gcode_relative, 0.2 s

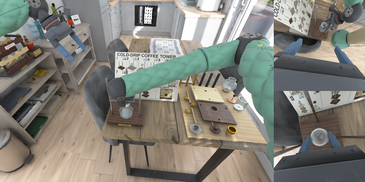R 657 7 125, 50 -10 -86, -19 -98 1, 54. L 737 205 378, -10 -52 -85, -98 19 0, 110. Base. Camera 148 -5 646, 75 -7 -66, -9 -100 0

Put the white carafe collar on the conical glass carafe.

T1 G91 G1 X-1.1 Y0.0 Z-4.5 A0.0 B0.0 C0.0 S50.3
